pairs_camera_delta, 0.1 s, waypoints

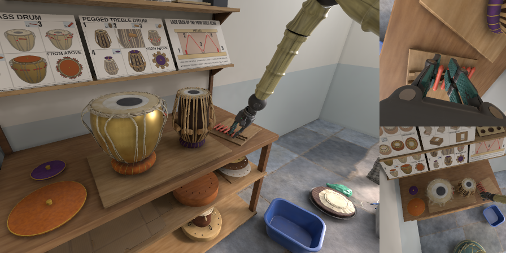R 251 34 1081, -33 67 67, -66 -67 34, 21. Base. Camera 581, 1 -89 -46

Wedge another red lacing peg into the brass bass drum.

position x=-2 y=+4 z=+4 rotation rx=+0.2 ry=-0.1 rz=+0.1 | base forward=+0 left=+0 turn_left=+0.0
